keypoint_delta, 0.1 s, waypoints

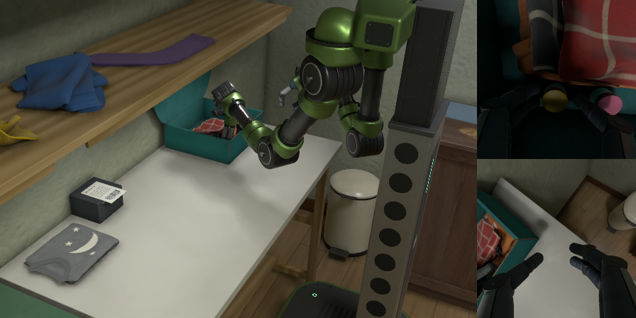R 223 913 2035, -33 91 24, 92 25 30, 40, tips 0 -29 145, 12 28 147, -12 28 147. L 9 1010 1890, 0 100 0, 44 0 90, 49, tips 0 34 145, 12 -33 146, -12 -32 147. Base. Camera 1040, 1 49 87, 100 -3 0

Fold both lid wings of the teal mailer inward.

R501500499494498499502501503t500501500i500499500m500499500 L500468499500499507497500498t500500500i500500500m500500500 B500500500
